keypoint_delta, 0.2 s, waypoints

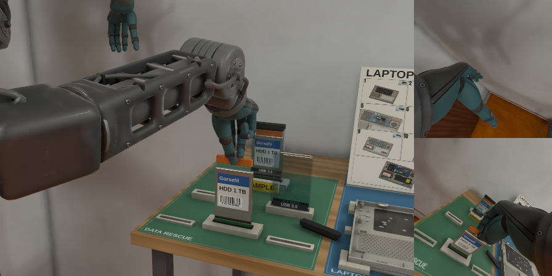R 50 227 685, 13 97 19, 32 -23 92, 2, tips 15 37 124, 23 55 125, 7 54 125, -10 40 58. L -223 72 1194, 12 99 -3, 50 -8 -86, 96, tips 15 12 123, 21 -106 124, 4 -106 125, -13 -107 122. Camera 373, 0 28 96, 100 -1 0

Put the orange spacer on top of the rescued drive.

R499503499504499507501501498t502513495i499493497m499493496r500501499 L500500500501500500501500500
